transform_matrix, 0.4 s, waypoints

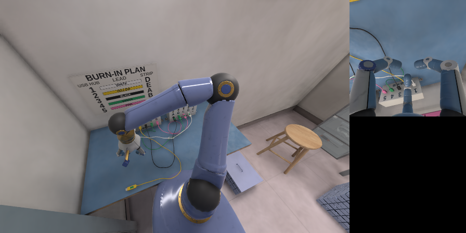R 345 210 880, 17 6 -98, 71 68 16, 30, tips 0 -22 132, 20 12 133, -20 11 132. Base. Camera 14 122 1419, 64 -25 -73, -37 -93 0
matrix: -0.683 0.711 0.167 0.345 0.727 0.684 0.063 0.210 -0.070 0.165 -0.984 0.880; gripper: 0.030; thumb: 0.000 -0.022 0.132; index: 0.020 0.012 0.133; middle: -0.020 0.011 0.132
base: 0.000 0.000 0.000

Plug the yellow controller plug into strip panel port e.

matrix: -0.933 0.354 0.069 0.270 0.357 0.933 0.047 0.223 -0.048 0.068 -0.997 0.875; middle: -0.019 0.012 0.133
